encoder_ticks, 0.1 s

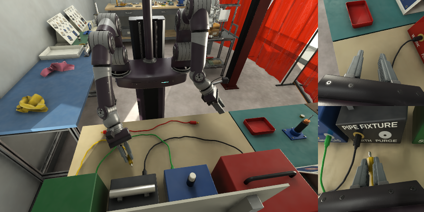R joints 5 10 77 64 117 25 50, 547 -150 937, 63 32 -71, 31 -94 -15, 15. L joints 1 -6 56 111 83 -37 154, 375 329 1008, 30 60 -74, 90 -44 1, 36. Torso joints 764. Base. Camera 881 -59 1538, -73 9 -68, 13 99 0
2109,2159,2928,2781,3375,2333,2612,15,2063,1983,2686,3315,2994,1628,3795,36,764,0,0,2048

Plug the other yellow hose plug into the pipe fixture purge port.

2086,2172,2959,2707,3491,2260,2606,0,2063,1983,2686,3316,2994,1628,3795,36,764,0,0,2048
